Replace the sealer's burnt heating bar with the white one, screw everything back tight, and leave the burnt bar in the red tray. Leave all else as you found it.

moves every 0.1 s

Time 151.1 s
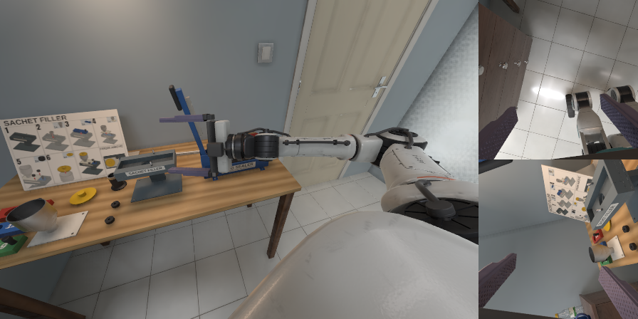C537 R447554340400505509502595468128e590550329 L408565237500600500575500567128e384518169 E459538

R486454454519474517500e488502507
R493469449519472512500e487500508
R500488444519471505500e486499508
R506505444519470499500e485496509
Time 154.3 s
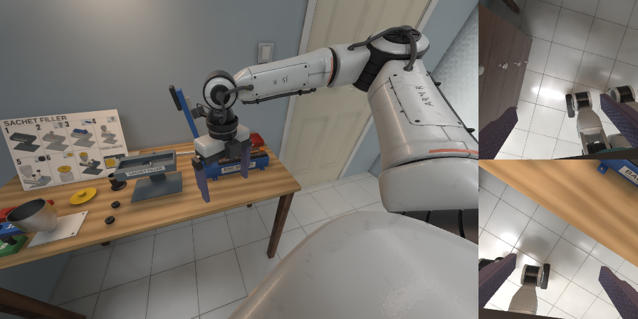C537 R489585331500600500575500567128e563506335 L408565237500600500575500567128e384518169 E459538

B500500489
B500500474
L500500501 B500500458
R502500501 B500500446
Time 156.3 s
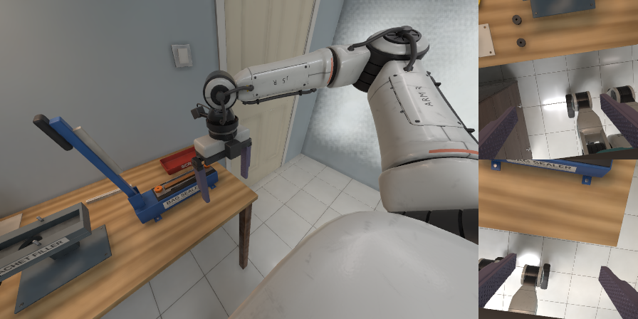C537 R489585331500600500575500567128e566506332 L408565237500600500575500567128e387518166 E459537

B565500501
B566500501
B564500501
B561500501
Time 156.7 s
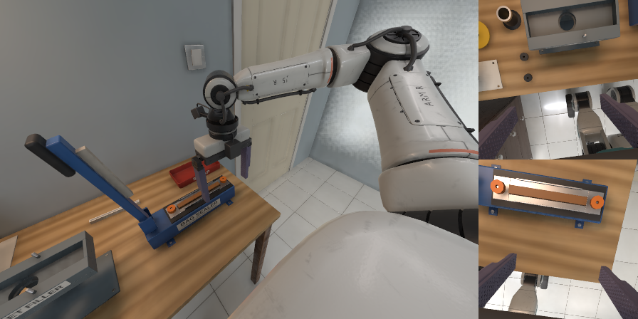C538 R489585331500600500575500567128e566506332 L408565237500600500575500567128e387518166 E459538

B556500501
B549500500
B541500500
B533500500
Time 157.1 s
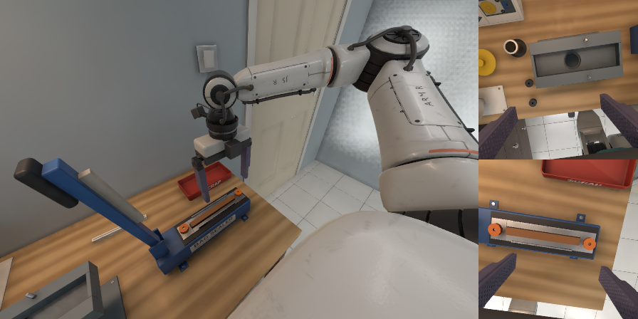C538 R489585331500600500575500567128e564506334 L408565237500600500575500567128e385518169 E459538

B523500500
B512500500
hold
hold
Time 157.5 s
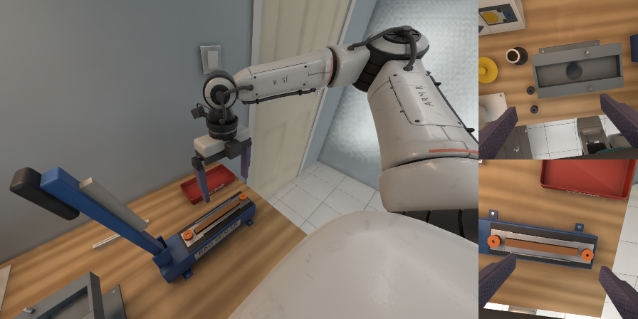C537 R489585331500600500575500567128e563506335 L408565237500600500575500567128e384518169 E459538

hold
hold
hold
hold
E502501
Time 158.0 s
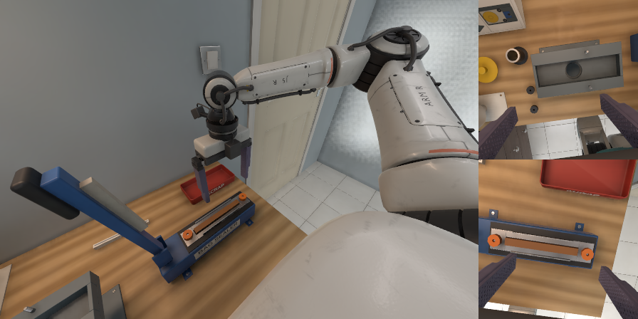C537 R489585331500600500575500567128e563506335 L408565237500600500575500567128e384518169 E459538

E517510
E542524
E562535
E564535
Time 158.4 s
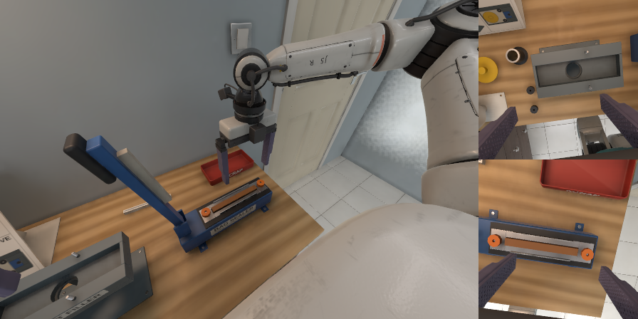C543 R508583332500600500585500552128e581504323 L411563255500600500585500552128e376516192 E469543

E545525
hold
hold
hold
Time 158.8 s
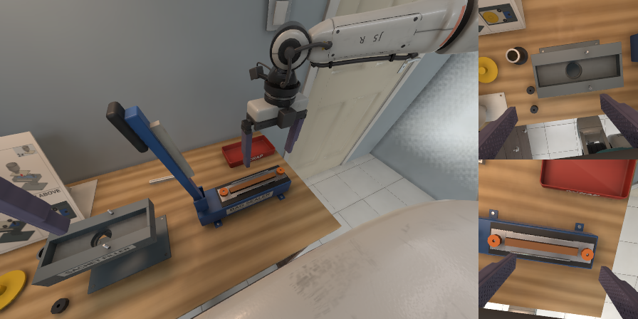C547 R520582332500600500591500542128e592503314 L415562266500600500591500542128e372515208 E476547

hold
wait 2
R506506503500519500460
R512512506500539500460
R514514507500545500460e512513499
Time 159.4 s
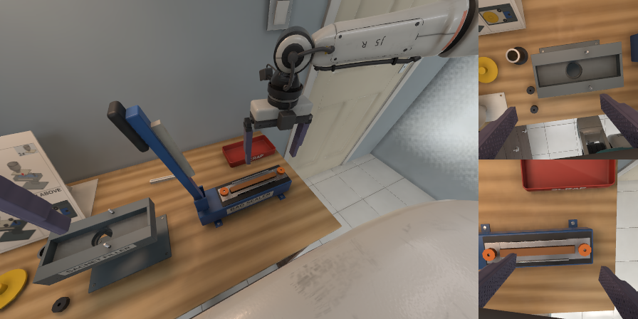C547 R522584333500600500599500514128e594504313 L415562266500600500591500542128e372515208 E476547

R515514506500545500500
R515514506500545500460e512515498
R514514506500545500460e510514498
R513515506500545500460e510511497
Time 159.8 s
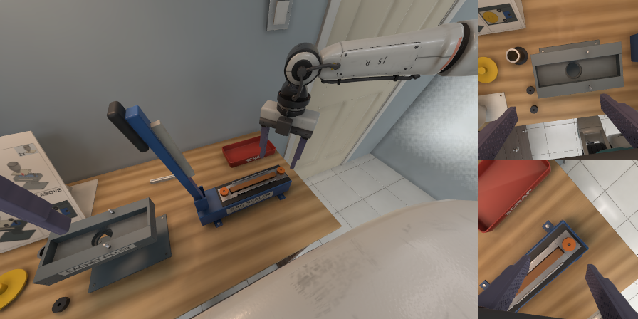C547 R529591336500600500585500447075e599511312 L415562266500600500591500542128e372515208 E476547

R512515506500545500462e509514498
R511516505500545499500e506514500
R510517505500545499500e505508499
R507517504500543500500
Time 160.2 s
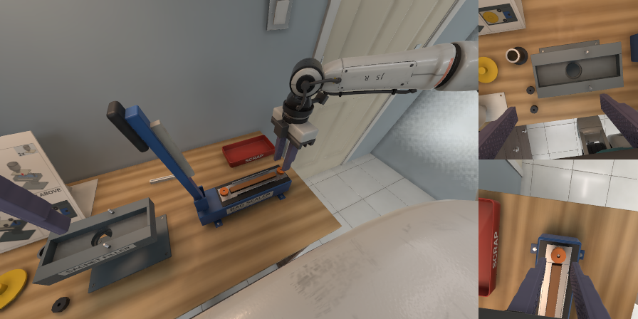C547 R533598338500600500532500405037e602516312 L415562266500600500591500542128e372515208 E476547

R504516502500538500500
R502510500500523500500
hold
R500500500
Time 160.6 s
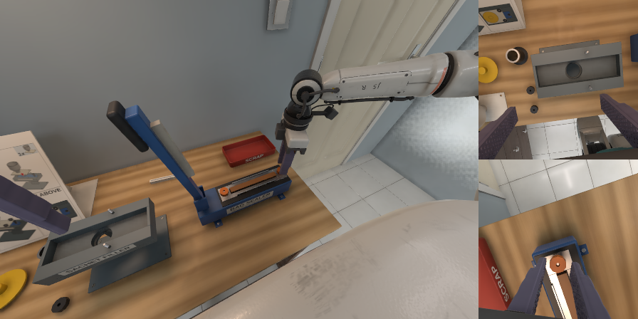C547 R535602339500600500496500400037e603517312 L415561266500600500591500542128e372514208 E476547

hold
R499501500500500500500
R499504500
R500507501
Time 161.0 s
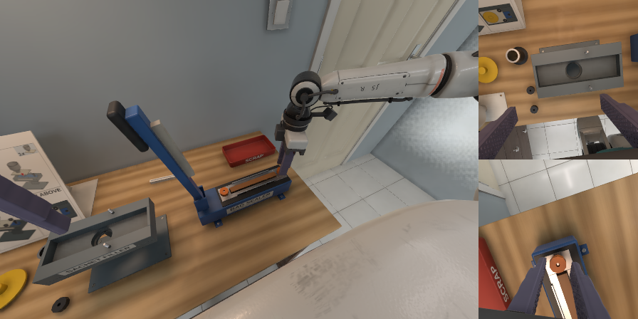C547 R534603339500600500496500400037e602518312 L415562266500600500591500542128e372515208 E476547

R500509501
R500509500501500500500
hold
R500501500
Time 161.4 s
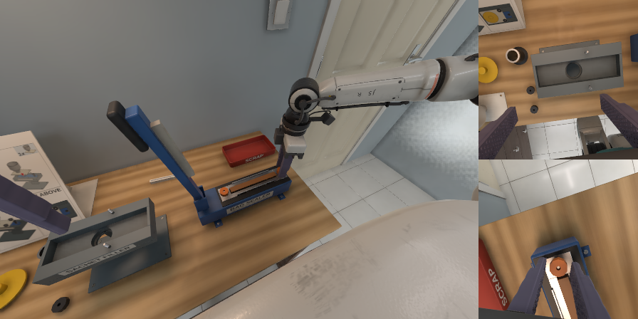C547 R534606339500600501496501400037e602519312 L415562266500600500591500542128e372514208 E476547

hold
R500500500500500500463
hold
hold
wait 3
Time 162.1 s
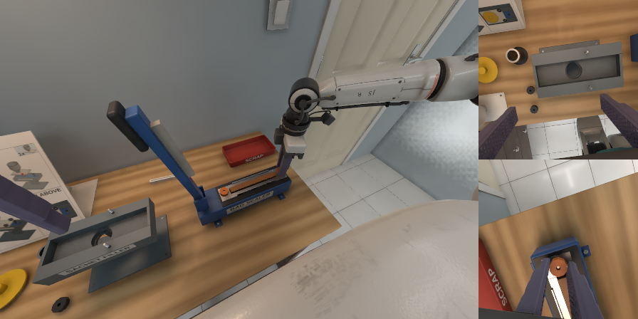C547 R534606339500600501496501400026e602519312 L415562266500600500591500542128e372515208 E476547

R500500500500488500500
R500500500500466500500
R500500500500451500500
R500500500500447500500
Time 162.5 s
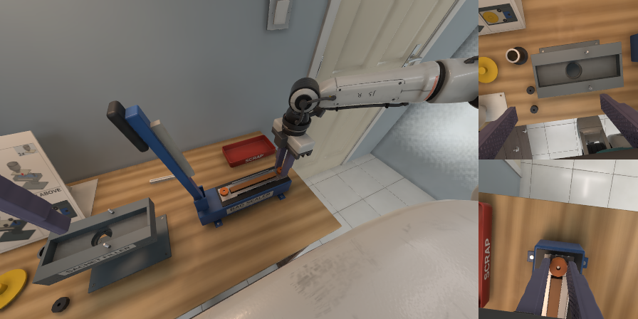C547 R534606339500600500539501408026e603520312 L415562266500600500591500542128e372514208 E476547

R500500500500447499500
R500500500500447499500e499499501
R500500500500447499500
R500500500500447499500
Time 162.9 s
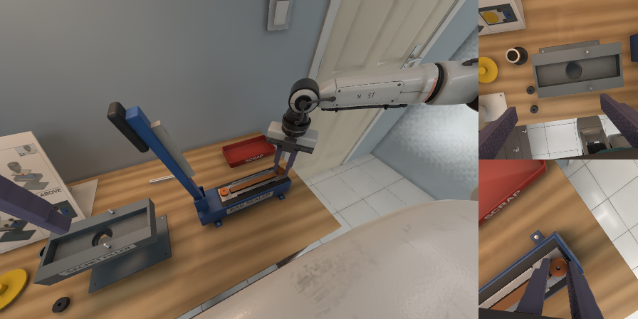C547 R534606339500600501597500474026e603521312 L415562266500600500591500542128e372515208 E476547

R500500500500446499500
R500500500500446499500e498499501
R500500500500447499500
R499500500500447499500
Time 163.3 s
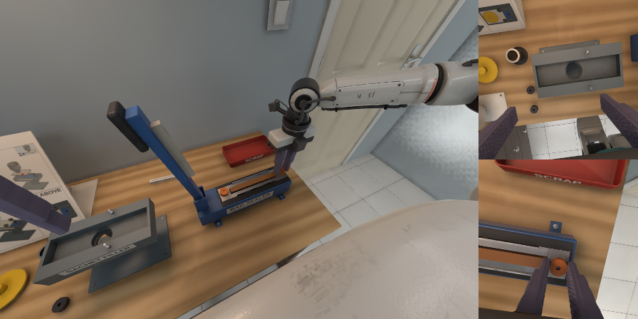C547 R534606339500600500585500552026e603521312 L415562266500600500591500542128e372515208 E476547

R499500500500447499500e499500501
R499501500500446500500
R499501500500446500500
R499501500501447500500e500499500
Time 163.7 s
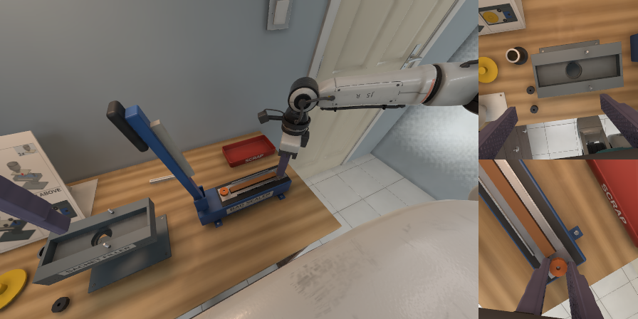C547 R534606339500600500530500595026e603522313 L415561266500600500591500542128e372514208 E476547

R499501500500447500500
R499501500500447500500
R499501500500447500500
R499501500500447500500e500501500
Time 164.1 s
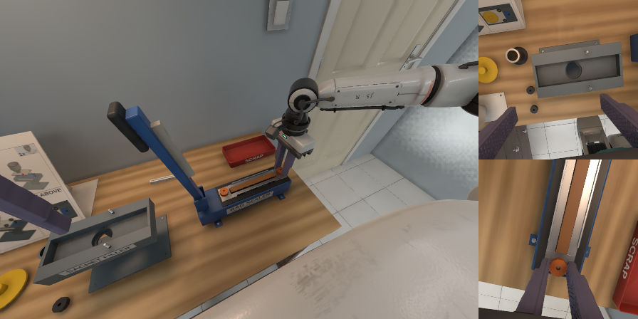C547 R534606339500600500443500582026e603522313 L415562266500600500591500542128e372515208 E476547

R499501500500446500500
R499501500500446500500e500499500
R499501500500447500500
R499501500500447500500
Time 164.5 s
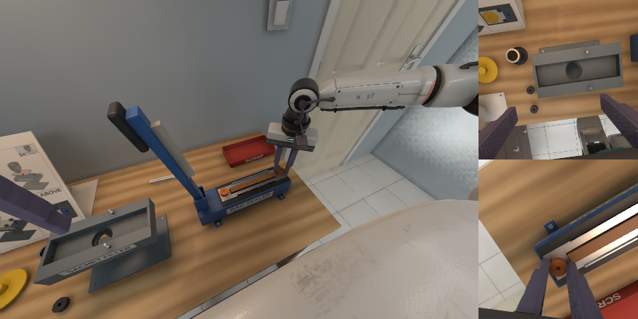C547 R534606339500600501401500515026e603522313 L415562266500600500591500542128e372515208 E476547

R499501500500447500500
R499501500500447500500e499498500
R499501500500447500500
R500501500500446499500
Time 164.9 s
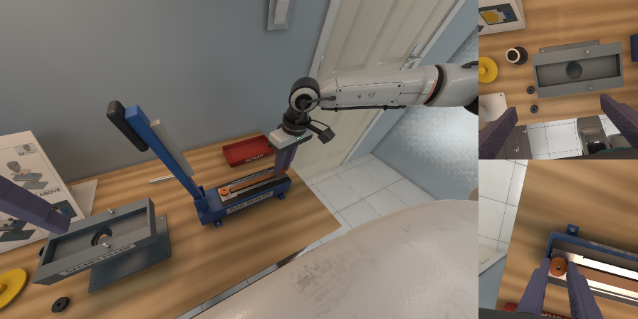C547 R534606339500600500421500439026e603522312 L415561266500600500591500542128e372515208 E476547

R500501500500458499510
R500501500500481500509
hold
hold
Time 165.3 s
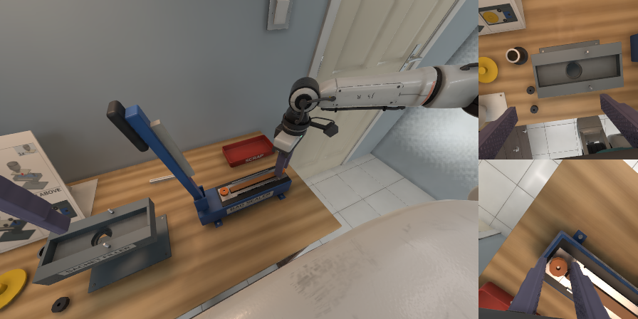C547 R534606339500600500441500419036e603523312 L415561266500600500591500542128e372514208 E476547

hold
hold
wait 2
R500500500500523500500
R499500500500546500500e498497501
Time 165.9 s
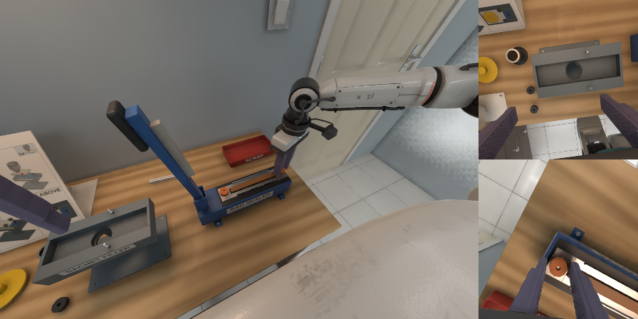C547 R534606339500600500423500436035e603523312 L415561266500600500591500542128e372514208 E476547

R500500500500553500500
R500500500500554500500
R500500500500555500500e500498500
R500500500500555500500
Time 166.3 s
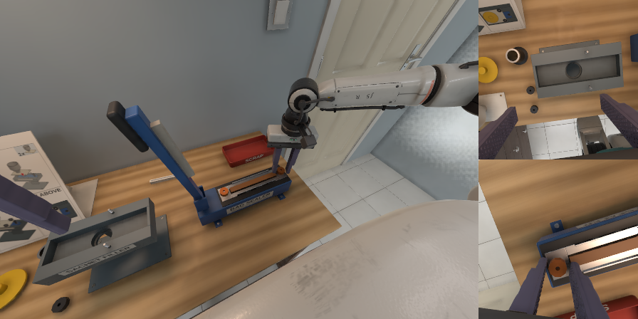C547 R534606339500600500401500514035e603522313 L415562266500600500591500542128e372515208 E476547

R500500500500554501500
R500500500500554501500e501499499
R500500500500554500500
R500500500500554500500
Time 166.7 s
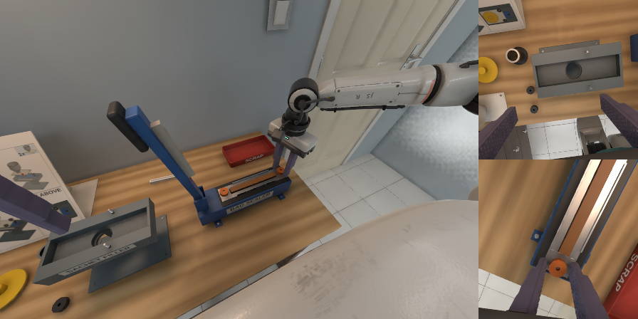C547 R534606339500600500443500582035e603522313 L415562266500600500591500542128e372515208 E476547

R500500500500555500500e500499500
R500500500500555501500
R500500501500554501500
R500500500500554500500e499497500
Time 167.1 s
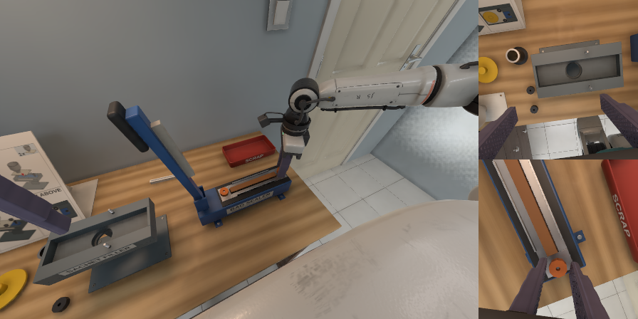C547 R534606339500600500512500599035e603522313 L415562266500600500591500542128e372515208 E476547

R500500500500555500500
R500500500500554500500
R500500500500554500500e500498500
R500500500500555500500
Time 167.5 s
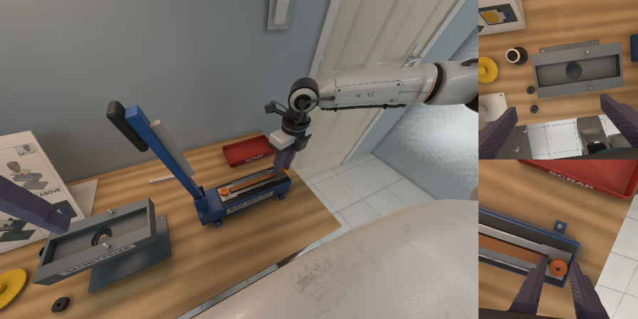C547 R534606339500600500587500549035e602521313 L415561266500600500591500542128e372515208 E476547

R500500500500555500500
R500500500500554500500e500498500
R500500500500554500500
R500500500500554500500
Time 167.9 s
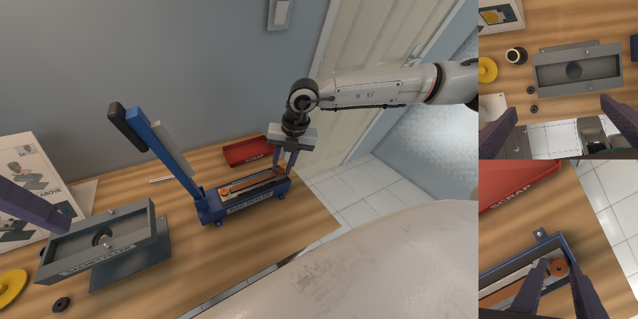C547 R534607339500600500595500469035e602521313 L415562266500600500591500542128e372515208 E476547

R500500500500554500500e499498500
R500500500500551500500
R500500500500532500500
hold
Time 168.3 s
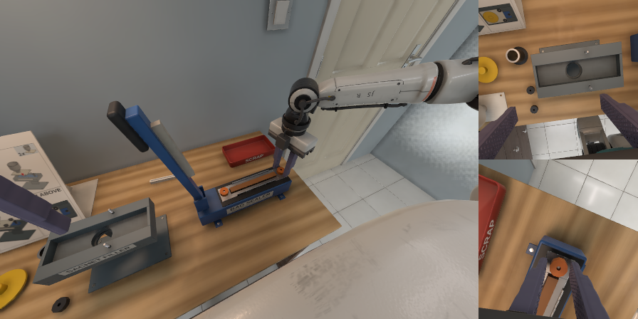C547 R534606339500600500561500421035e602520313 L415562266500600500591500542128e372515208 E476547

hold
R500500500500500500465
hold
hold
hold
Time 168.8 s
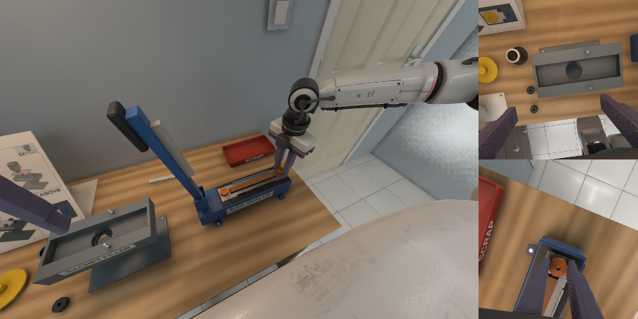C547 R534606339500600500561500421027e602520313 L415562266500600500591500542128e372515208 E476547

hold
hold
R500500500500496500500
R500500500500477500500
R500500500500456500500e500499500
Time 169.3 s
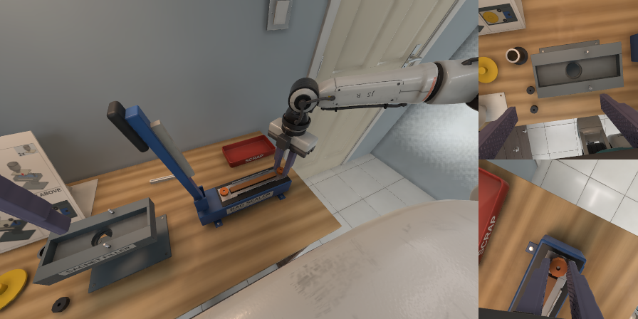C547 R534606339500600500572500431027e602520313 L415562266500600500591500542128e372515208 E476547

R500500500500447500500
R500500500500446500500
R500500500501446500500
R499500501501445500500e499499500
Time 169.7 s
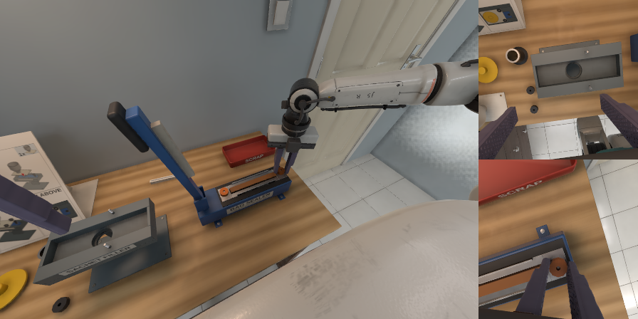C547 R535606339500600500600500505027e603521312 L415562266500600500591500542128e372515208 E476547

R499500501500445500500
R499500500500446500500
R499500500500446500500
R499500500500445500500e498498501
